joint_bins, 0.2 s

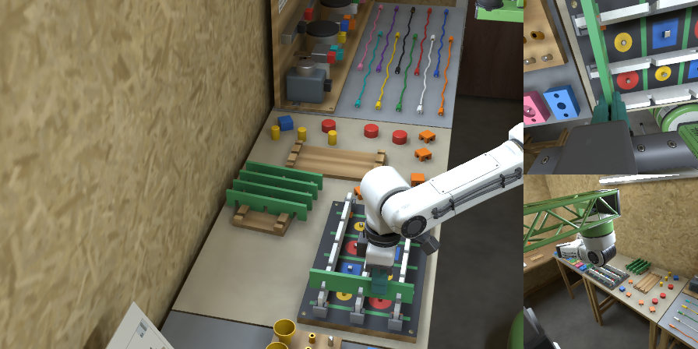R joints -101 78 101 64 -84 -75 34, 573 522 98, 0 0 -100, 2 -100 0, 8. Torso joints 553. Base. Camera 474 1520 1081, 25 -77 -59, -96 -28 -4

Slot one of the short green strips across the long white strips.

129 123 129 123 131 131 130 0 128 128 128 128
